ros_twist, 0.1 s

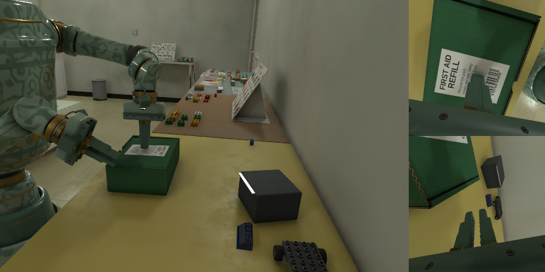R 468 -178 897, 90 2 -44, 44 2 90, 10. L 494 -22 875, 1 -13 -99, -100 -6 0, 0. Base. Camera 731 -756 1176, -8 94 -33, 99 10 5

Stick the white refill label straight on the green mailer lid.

right_twist: {linear: {x: 0.068, y: -0.084, z: 0.026}, angular: {x: -0.09, y: 0.72, z: 0.00}}
right_gripper: {position: 0.010}
left_twist: {linear: {x: -0.114, y: -0.010, z: -0.018}, angular: {x: 0.00, y: 0.00, z: 0.00}}
left_gripper: {position: 0.000}
cmd_vel: {linear: {x: 0.000, y: 0.000}, angular: {z: 0.00}}
